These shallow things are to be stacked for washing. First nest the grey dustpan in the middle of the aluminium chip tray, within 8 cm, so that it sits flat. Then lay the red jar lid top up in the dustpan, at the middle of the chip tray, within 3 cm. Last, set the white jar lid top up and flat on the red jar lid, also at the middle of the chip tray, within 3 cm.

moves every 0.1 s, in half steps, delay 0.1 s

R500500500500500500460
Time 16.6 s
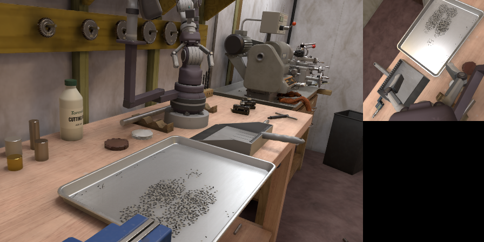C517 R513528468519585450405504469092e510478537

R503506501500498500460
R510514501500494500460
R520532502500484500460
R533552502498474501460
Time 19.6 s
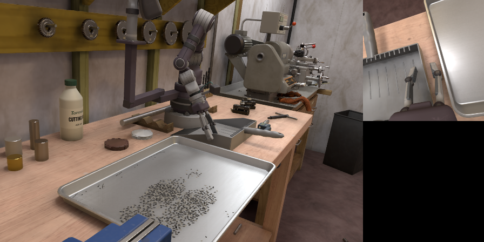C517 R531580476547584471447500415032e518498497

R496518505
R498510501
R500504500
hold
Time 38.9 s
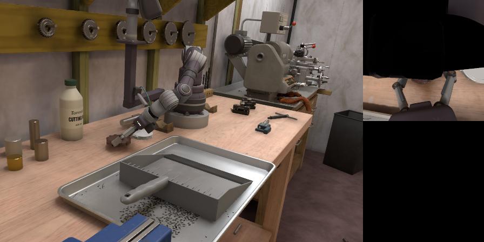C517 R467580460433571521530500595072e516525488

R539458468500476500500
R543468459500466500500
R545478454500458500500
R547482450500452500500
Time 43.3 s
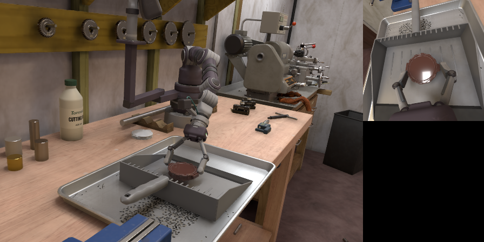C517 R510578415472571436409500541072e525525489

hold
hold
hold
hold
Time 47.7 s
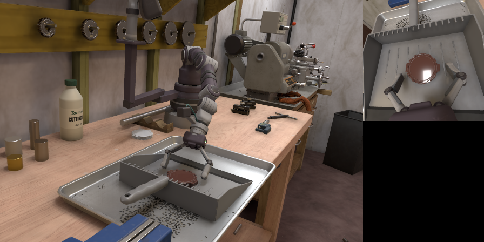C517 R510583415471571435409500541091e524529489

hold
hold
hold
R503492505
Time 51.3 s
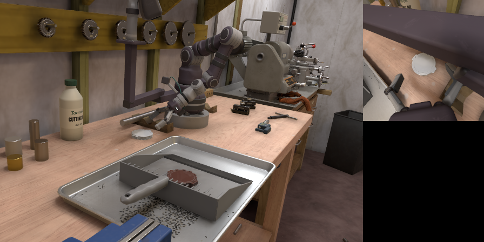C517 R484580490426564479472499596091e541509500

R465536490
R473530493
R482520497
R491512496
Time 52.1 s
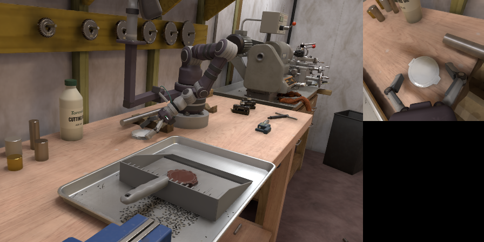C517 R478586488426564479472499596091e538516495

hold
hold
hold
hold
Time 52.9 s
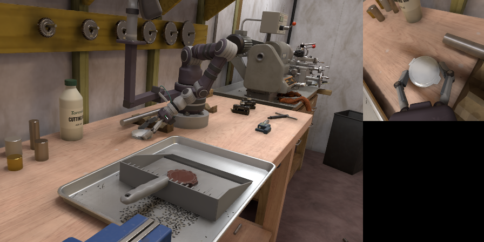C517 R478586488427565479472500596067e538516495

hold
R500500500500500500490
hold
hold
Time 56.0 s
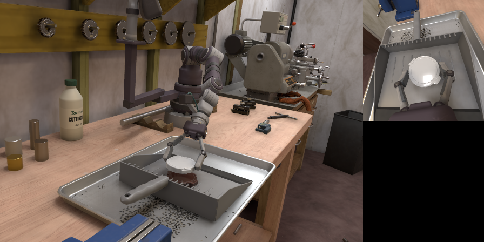C517 R509576414469565430409500541067e527524490

hold
hold
hold
hold
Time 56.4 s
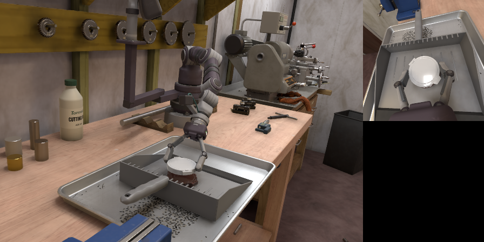C517 R509576414469565430409500540067e527524489

hold
hold
hold
hold
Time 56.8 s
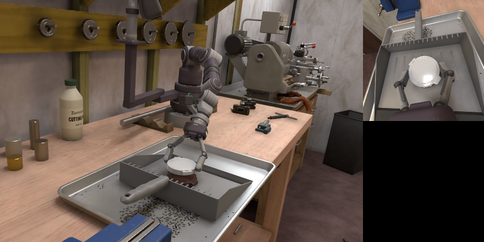C517 R509576414469565430409500540067e527524489

hold
hold
hold
hold
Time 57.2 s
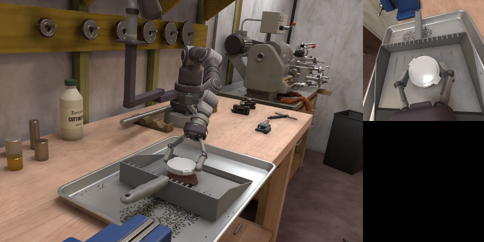C517 R509576414469565430409500540067e527524489

hold
hold
hold
hold
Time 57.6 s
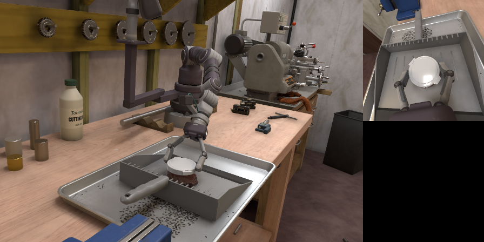C517 R509576414469565430409500540067e527524489

hold
hold
hold
hold
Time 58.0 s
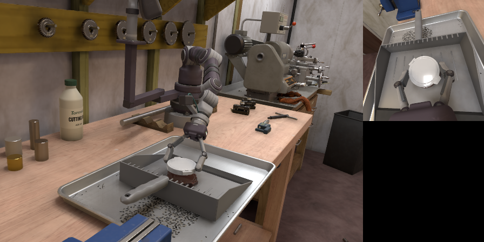C517 R509576414469565430409500540067e527524489

hold
hold
hold
hold
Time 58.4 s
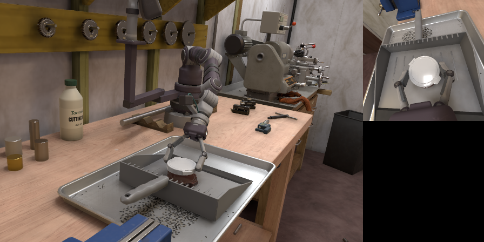C517 R509576414469565430409500540067e527524489

hold
hold
hold
hold
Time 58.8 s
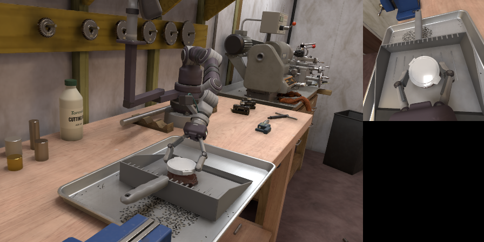C517 R509576414469565430409500540067e527524489

hold
hold
hold
hold
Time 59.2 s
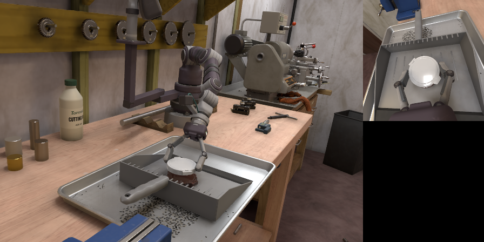C517 R509576414469565430409500540067e527524489

hold
hold
hold
R499506498
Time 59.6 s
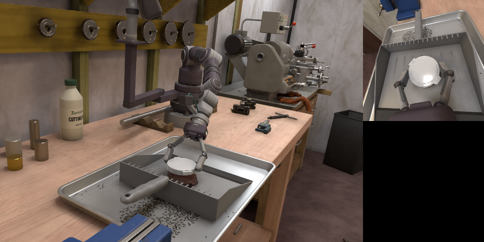C517 R509576414469565430409500540067e527524489

R501512497
R500520496
R501524495
R500524496
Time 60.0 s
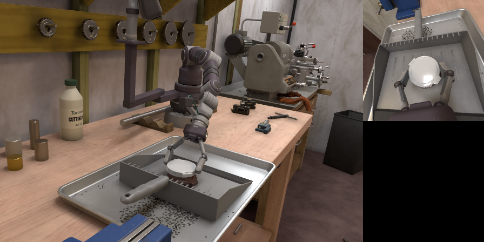C517 R509578413469565430409500541067e526527489

R501518497
hold
hold
hold
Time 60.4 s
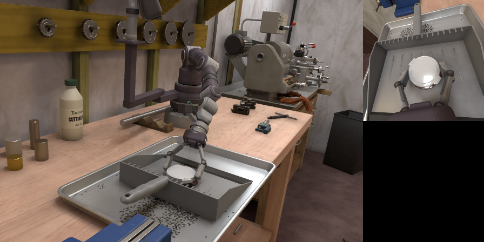C517 R509580413469564430409500541067e525530489

hold
hold
R500500500500500500519
hold
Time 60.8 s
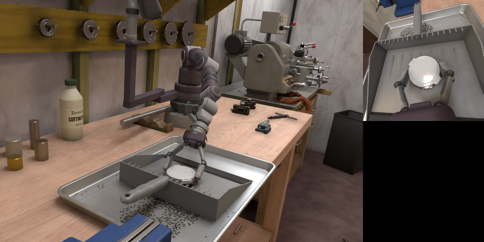C517 R509581413469565430409500541067e525530489

hold
hold
hold
hold
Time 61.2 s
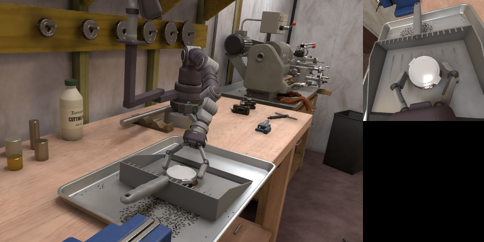C517 R509581413469565430409500541085e525530489

hold
hold
hold
hold
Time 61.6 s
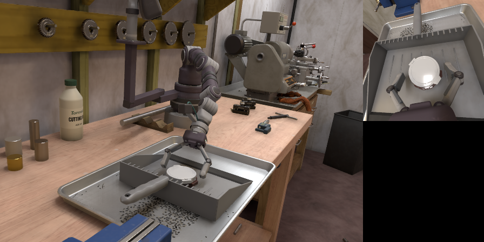C517 R509581413469565430409500541086e525530489

hold
R503494505
R507484512
R513466527
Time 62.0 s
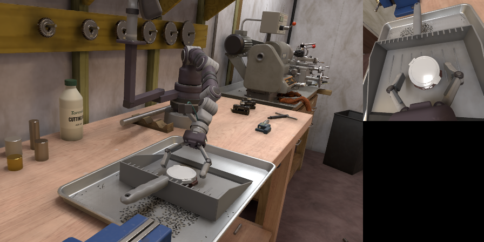C517 R509580413469565430409500541086e525530489

R518448540
R525430555
R528420565
R528420565
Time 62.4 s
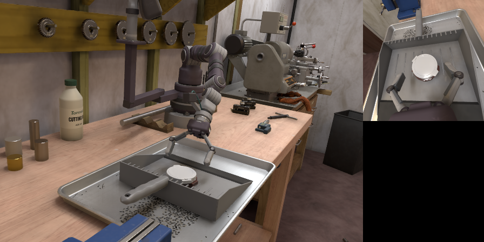C517 R512571420469564430408500540086e533513493

R525428560e530420552
R519444545
R513462532
R507478517
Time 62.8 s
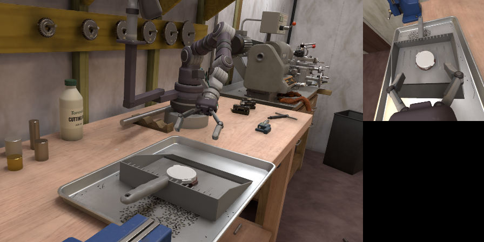C517 R516561428469564430408500540086e536503500

hold
hold
hold
hold
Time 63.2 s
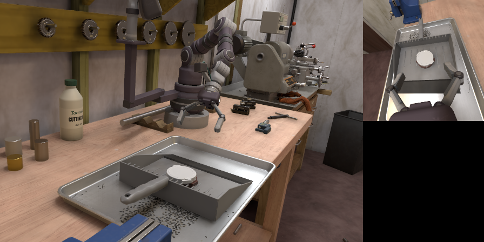C517 R517558430469565430409500540086e537500502

hold
hold
hold
hold
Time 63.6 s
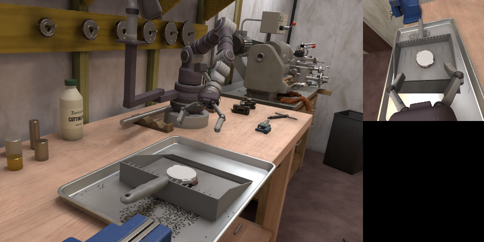C517 R517558430469565430409500540086e537500502

hold
hold
hold
hold
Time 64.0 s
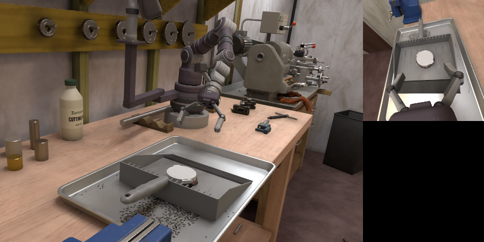C517 R517558430469565430409500540086e537500502

hold
hold
hold
hold
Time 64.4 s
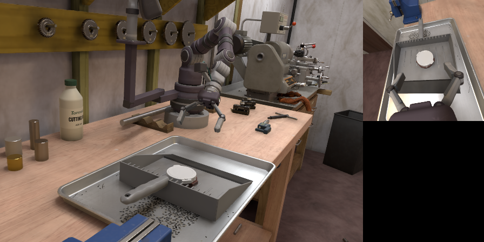C517 R517558430469565430409500540086e537500502

hold
hold
hold
hold
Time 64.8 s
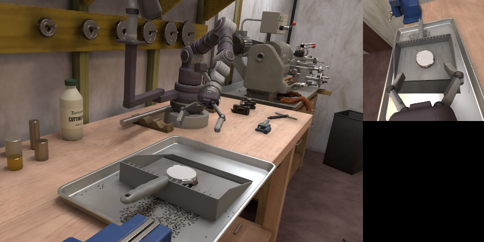C517 R517558430469565430409500540086e537500502

hold
hold
hold
hold
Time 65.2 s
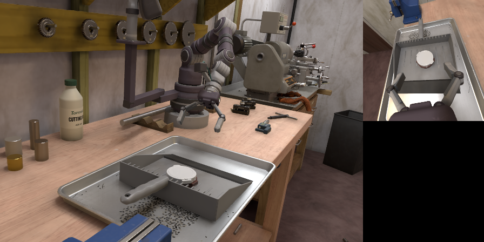C517 R517558430469565430409500540086e537500502

done
